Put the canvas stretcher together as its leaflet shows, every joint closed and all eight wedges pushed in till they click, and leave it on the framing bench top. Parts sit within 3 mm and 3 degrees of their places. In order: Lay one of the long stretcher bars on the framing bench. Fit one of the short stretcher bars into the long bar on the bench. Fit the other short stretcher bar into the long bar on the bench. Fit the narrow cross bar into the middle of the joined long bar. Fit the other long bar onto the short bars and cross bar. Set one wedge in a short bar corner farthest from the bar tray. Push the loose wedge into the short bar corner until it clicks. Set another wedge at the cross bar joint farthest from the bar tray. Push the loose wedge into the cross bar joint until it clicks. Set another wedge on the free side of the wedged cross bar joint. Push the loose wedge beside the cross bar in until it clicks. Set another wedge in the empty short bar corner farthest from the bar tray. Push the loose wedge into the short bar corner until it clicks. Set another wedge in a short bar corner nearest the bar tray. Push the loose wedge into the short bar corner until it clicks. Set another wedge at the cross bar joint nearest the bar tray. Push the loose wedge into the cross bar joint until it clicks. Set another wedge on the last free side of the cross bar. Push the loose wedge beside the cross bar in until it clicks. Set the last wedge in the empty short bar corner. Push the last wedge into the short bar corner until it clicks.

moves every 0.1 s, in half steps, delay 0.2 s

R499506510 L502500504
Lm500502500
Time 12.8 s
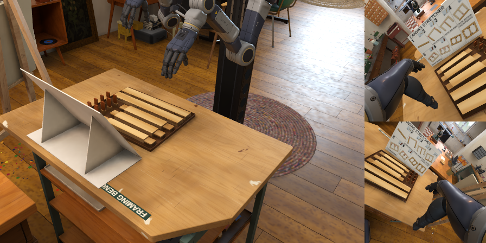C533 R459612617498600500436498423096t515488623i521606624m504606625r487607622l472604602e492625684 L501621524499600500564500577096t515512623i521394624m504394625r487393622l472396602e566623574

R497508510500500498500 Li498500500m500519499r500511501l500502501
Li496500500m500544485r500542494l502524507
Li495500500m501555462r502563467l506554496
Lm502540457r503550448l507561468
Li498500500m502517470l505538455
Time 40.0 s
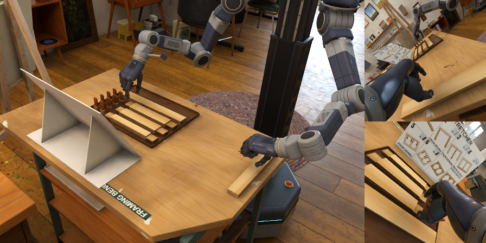C533 R458670555490599503443497418027t515517624i515576625m506544575r490540566l479539560e529651623 L564674466472593523572537441030t515484625i515423625m506456574r490460566l479461560e646632491

R533522411515508514500 L502516502
R530520421513508511500 L502516502
R519512450507506509500
R508504479504502504500 Lt500502500
R503500494 Lt500504500
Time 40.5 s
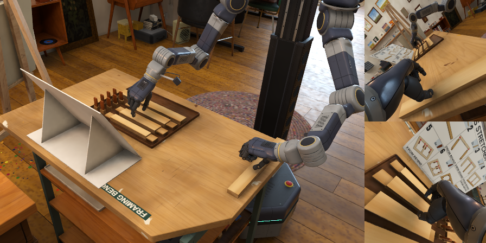C533 R466675533480597516437500423027t515517624i515576625m506544575r490540566l479539560e525649612 L564677466471593524572538441027t515481624i515423625m506456574r490460566l479461560e645632491

R500500500
Lt499505501
hold
Lt499505501
hold
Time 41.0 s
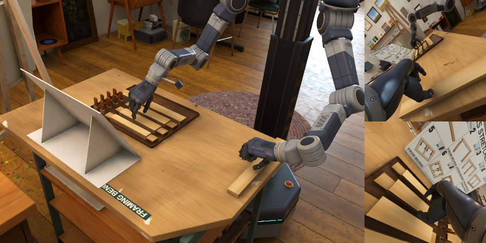C533 R466676532480597516437500422027t515517624i515576625m506544575r490540566l479539560e525649612 L564677466471593524572537441028t515482624i515423625m506456574r490460566l479461560e645632491

R498500502
Lt499506500
Lt499506501
Lt499507501
hold
R500500500
R500508500e496498504 Lt499507500
R500522500
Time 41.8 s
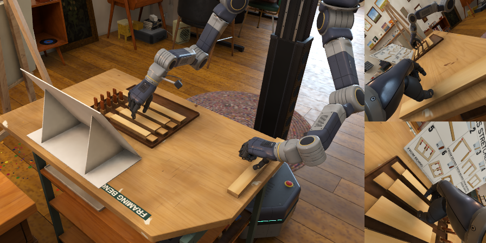C533 R465676533480597516437500422027t515517624i515576625m506544575r490540566l479539560e525649612 L564677466471593524572537441029t515483625i515423625m506456574r490460566l479461560e645632491

R502530500t500505500i499495500
R504528500 Lt498508500
R502518500i500495500
Rt501502500
Rt501507499i501492498m500500498r500500498l500500498 L502510502
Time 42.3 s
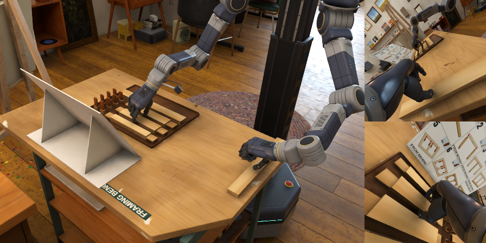C533 R466682533480597516437500422023t515520624i515573626m506544575r490540566l479539560e526650613 L563677466471593524572537441029t515483624i515423625m506456574r490460566l479461560e645632491

Rt501513498i502487497m500500497r500500497l500500497
Rt501514498i502486497m500500497r500500497
R502500502t501515497i502486497m500500497r500500497l501500497 Lt498508501
Rm500500497r500500497
Rm500500497r500500497l501501498 Lt498509501
Rm500500497r500500497l500500498
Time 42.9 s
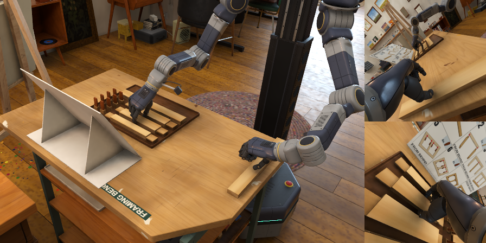C533 R466682533480597516437500422021t515521624i515571625m506544571r490540562l479539556e526650613 L563677466471593524572537441029t515483624i515423625m506456574r490460566l479461560e645632491

hold
Rm500500497r500501497l500500498
R502482500
R504452498500498500500m500500497l500501498 Lt498510500
R518438498500488500500
R546452499500474500500m500501498r500501499l500501499
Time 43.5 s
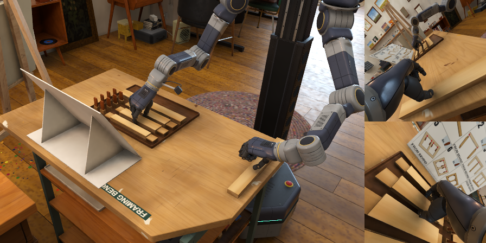C533 R466680533480597516437500422021t515522624i516571625m506544565r490541558l479540552e525649612 L563677466471593524572537441029t515483625i515423625m506456574r490460566l479461560e645632491

R572472499500458500500
R591490497500446500500
R599498496500440500500r499501499l500501500e539516528
R603500496500438500500e538514526
R603500498500438498500 Lt498510500
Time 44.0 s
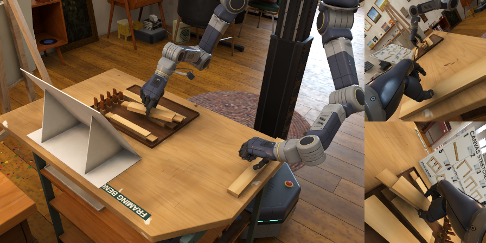C533 R483671532475597508468500405021t515522624i516571625m506545563r490542557l478541551e532653618 L563677466471593524572537441029t515484624i515423625m506456574r490460566l479461560e645632491

R603500496500438498500
R599500496500438500500
R591500497500438500500
R579500498502438498500
R566502499502438498500
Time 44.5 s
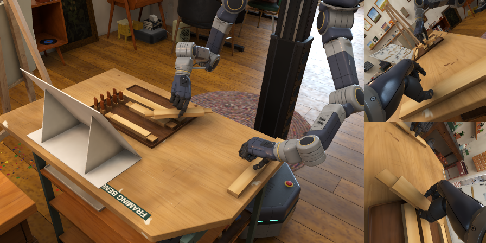C533 R510671530474596493525499403021t515522624i516571625m506545563r490542556l478542551e541655621 L563677466471593524572537441029t515484624i515423625m506456574r490460566l479461560e645632491

R556502500500438498500
R552500501500438498500e454484497 Lt498511500
R550500501502438498500e446480493
R548500499500440500500e447478485
R549502497500440500500
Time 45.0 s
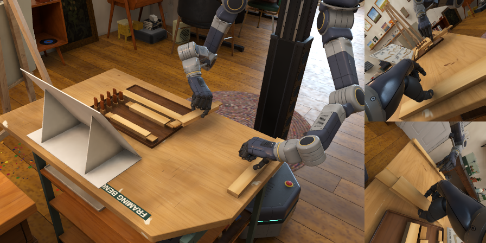C533 R527671530483597480575500433021t515522624i516571625m506545563r490542556l478542551e532652620 L563677466471593524572537441030t515484624i515423625m506456574r490460566l479461560e645632491

R548502499500438500500
R548502499500438498500 Lt497510501
R549502497500440498500t502514497r500501500
R549504497500440500500
R549506497500440500500
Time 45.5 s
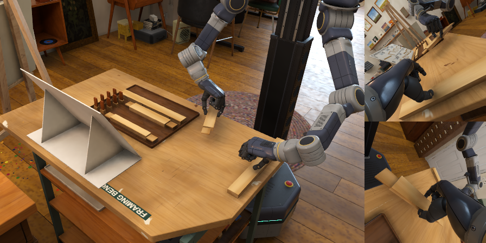C533 R541671529496597474599500486021t515522624i516571625m506545563r490542556l478542551e520646612 L563677466471593524572537441030t515484624i515423625m506456574r490460566l479461560e645632491

R551506497500438500500
R551506497500438500500
R549506497500440500500
R549508497500440500500e491468431 Lt497511500
R547512495500444500500
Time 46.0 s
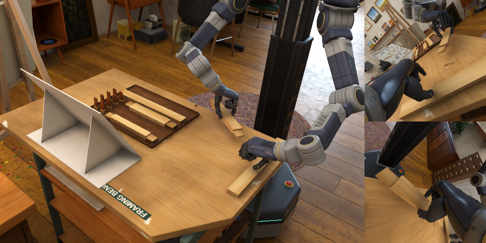C533 R555673528511596476590500543021t516522624i516571625m506545563r490543556l478542551e515639596 L563677466471593524572537441029t515484625i515423625m506456574r490460566l479461560e645632491

R543518494500452500500
R533528493500466500500 Lt497512499
R521538494500484500500
R511538493
R509526495
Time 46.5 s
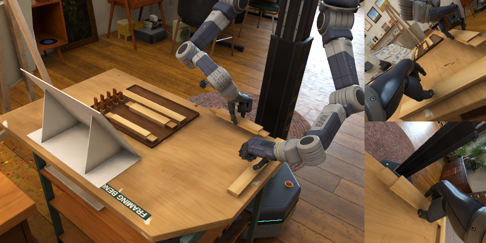C533 R566679527520597483564500577021t516522624i516571625m506545563r490543556l478542551e517635583 L563677466471593524572537441029t515484624i515423625m506456574r490460566l479461560e645632491

R509512493
R513504489
R517500488
R517500488
R513500489 Lt498511500
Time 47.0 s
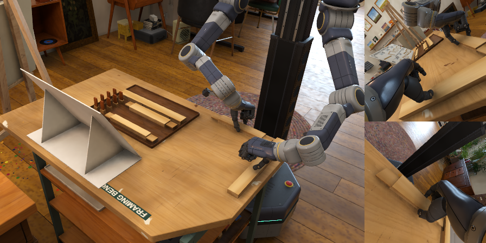C533 R569683525520597483564500577021t516522624i516571625m506545563r490543556l478542551e519635580 L563677466471593524572537441030t515484624i515423625m506456574r490460566l479461560e645632491

Lt498510501
hold
hold
hold
hold
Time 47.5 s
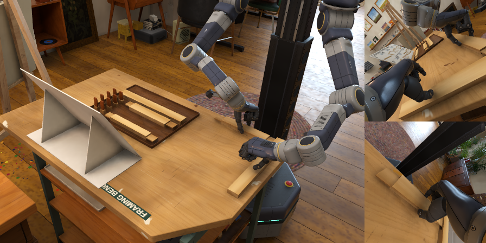C533 R571683523520597483564500577021t516522624i516571625m506545563r490543556l478542551e520635578 L563677466471593524572537441029t515484624i515423625m506456574r490460566l479461560e645632491

R508500501500488500500
R516500500500478500500
R517500496500480500500
R513500491500488500500
R513500491500492500500t497514497
R513500493
R511500493
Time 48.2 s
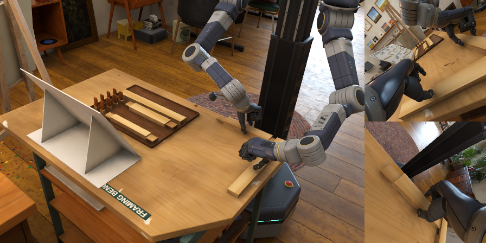C533 R574683521522597486553500584021t519522624i515571625m506545563r490543556l478542551e523632572 L563677466471593524572537441029t515484624i515423625m506456574r490460566l479461560e645632491

R511500493
R511500495500510500500
R508500499500520500500t495513497e493506513
R504500502500516498500
Lt497511500
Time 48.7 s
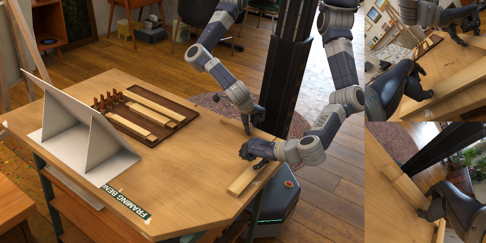C533 R577683520521597485557500582021t517522624i515571625m506545563r490543556l478542551e524632572 L563677466471593524572537441029t515483624i515423625m506456574r490460566l479461560e645632491

hold
R500500500
hold
Lt497512499
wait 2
Rt499510498i501489498 Lt498511500
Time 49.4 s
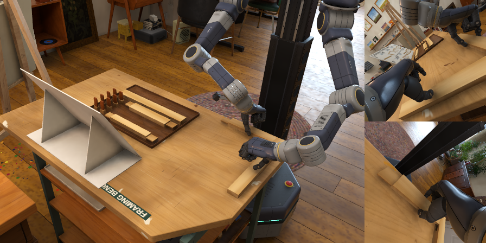C533 R577683520521596484561500579021t515522624i515571625m506545563r490543556l478542551e523633573 L563677466471593524572537441030t515484624i515423625m506456574r490460566l479461560e645632491

R502498502t500503499i501496499 Lt498510500
Rt500499500i500501500 Lt498510501
Rt500498500i500502500 Lt498509501
Rt500497500i500503500
Rt500496500i500504500 Lt498509501
hold
R498500500500500502500m500499505r500498504l500500502
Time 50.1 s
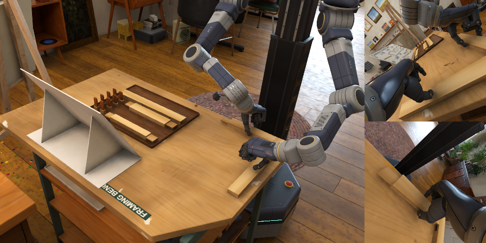C533 R578683520521596484561500579026t516518624i515574625m506545563r490543556l478542551e523633573 L563677466471593524572538441029t515484624i515423625m506456574r490460566l479461560e645632491

Ri500501500m500500506r500499503l501498505 Lt498509500
R500494500i500501500m500500506r500497504l500499503
R498464502500502500500m500500506r500499505l501498505
R492436503500508500500t499500500m500499505
R471442509504526500500r500501503
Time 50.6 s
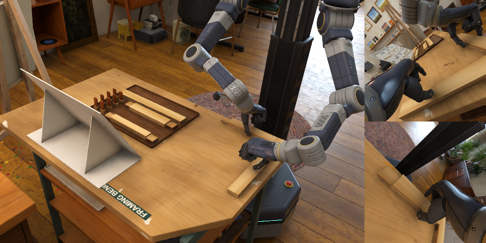C533 R578682520520597484561500579030t516516624i515577625m506544569r490540560l478540555e523632573 L564677466471593524572537441029t515483624i515423625m506456574r490460566l479461560e645632491

R452462513508544501500r500500502l500500502
R438476516512556499500m500500501r500500502e468516563 Lt498510501
R432482517512562499500
R428486519512566501500
R430486519512566501500
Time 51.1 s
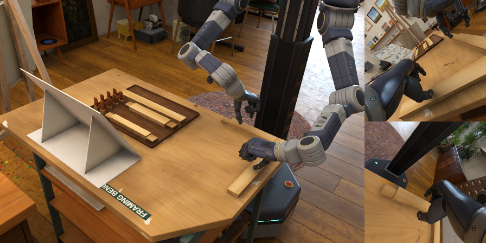C533 R566670522515598484585496553030t515515624i515577625m506543574r490540565l478539559e515635586 L563677466471593524572538441029t515483624i515423625m506456574r490460566l479461560e645632491

R430486517512564501500
R430486517514564501500
R428486517514564501500e496512556
R428486517512564503500e499510552
R430486517512564503500e505510547
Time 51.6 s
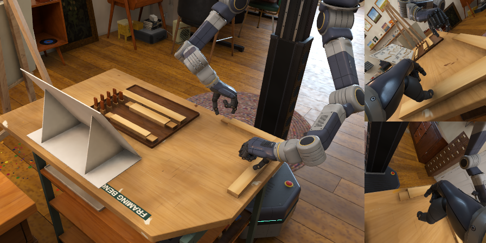C533 R546666527505599490600494493030t515515624i515577625m506543574r490540566l478539560e514641604 L563677466471593524572537441029t515484624i515423625m506456574r490460566l479461560e645632491

R430488515512564501500e510510541
R430494515510562499500t500505500i500495500m500500499l501500499e512512537
R432500515509560495500t500502500i500499500m500501500l501500500e517514536
R434504516505558492500t500505500i500495500m500500499e521516532
R434510516503556492500t500499500i500502500m500500501
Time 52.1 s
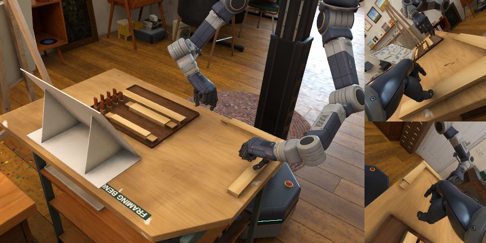C533 R526664532502600498578498437027t515518624i515575625m506543574r490540566l479539559e517644615 L563677466471593524572537441029t515484624i515423625m506456574r490460566l479461560e645632491

R434514516503556492500
R436516516503556492500
R436516516501554492500
R436516518501554490500
R436516518501556490500
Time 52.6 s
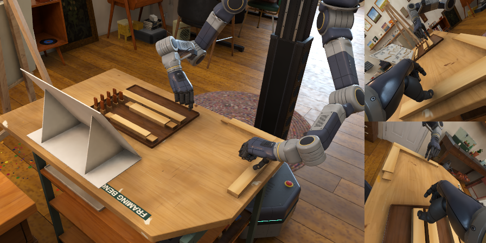C533 R508667536510600498534495406027t515517624i515576625m506544575r490540566l479539560e525649622 L563677466471593524572537441029t515484624i515423625m506456574r490460566l479461560e645632491

R436516516501554492500
R436516516501554492500
R436516516501556490500e513504507
R438518518501556490500
R438516518501554492500
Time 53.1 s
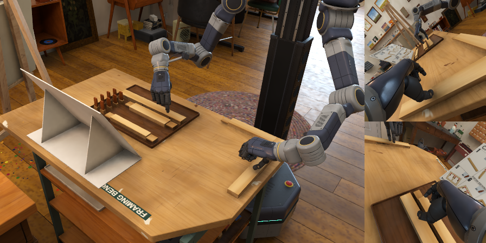C533 R491671540517598492482495402028t515517624i515577625m506544575r490540566l479539560e531652624 L563677466471593524572537441029t515484624i515423625m506456574r490460566l479461560e645632491

R442516516501550492500
R448514513501544492500
R467508509500530496500
R486502503500514498500
R496498500
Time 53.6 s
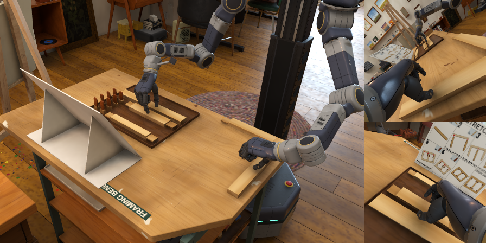C533 R475676544520597484440499420028t515517624i515577625m506544575r490540566l479539560e533652623 L563677466471593524572537441029t515484624i515423625m506456574r490460566l479461560e645632491

hold
R502500500502500502500
hold
R502500500500500500500
hold
